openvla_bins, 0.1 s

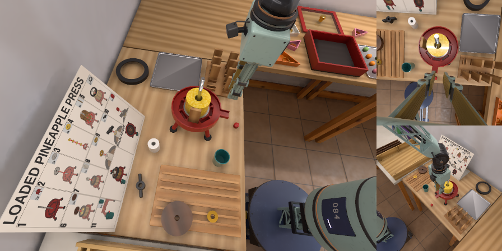R 153 -119 597, -9 45 89, 20 -87 46, 28. Base. Camera 680, 8 -44 -89

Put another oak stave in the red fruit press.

134 114 144 128 128 128 40 128 128 128
